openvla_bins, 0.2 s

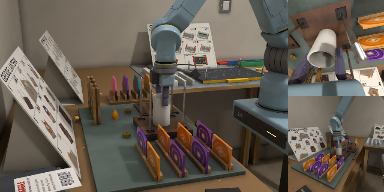R 61 16 949, 0 96 29, 26 28 -92, 53. Base. Camera 406, 0 -96 -29

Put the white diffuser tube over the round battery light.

128 128 128 128 128 128 236 128 128 128
